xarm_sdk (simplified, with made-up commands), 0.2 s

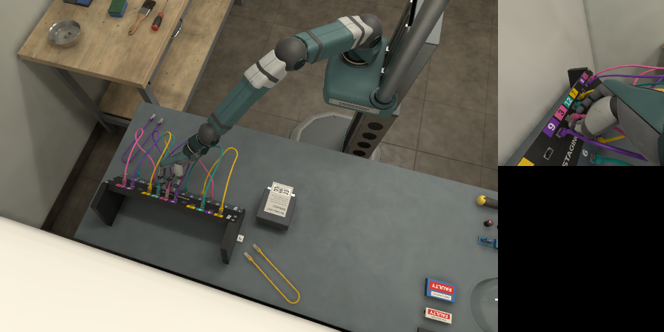R 561 678 985, -6 81 -58, 100 5 -3, 8, tips 17 31 124, 16 63 125, 7 44 77. Base. Camera 129 936 2090, 16 -34 -93, -95 -30 -5
arm.set_servo_cartesian([561.0, 678.3, 985.4, -176.6, -54.7, 90.1])
arm.set_gripper_position(70)
arm.move_thumb(16.6, 30.5, 123.6)
arm.move_index(15.8, 63.1, 124.6)
arm.move_middle(6.6, 43.7, 76.7)
base.move(0.0, 0.0, 0.0)

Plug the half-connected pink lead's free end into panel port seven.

arm.set_servo_cartesian([561.0, 674.1, 983.0, -176.5, -55.0, 89.8])
arm.set_gripper_position(58)
arm.move_thumb(14.6, 32.5, 124.6)
arm.move_index(14.8, 62.1, 125.6)
arm.move_middle(5.7, 43.7, 74.7)
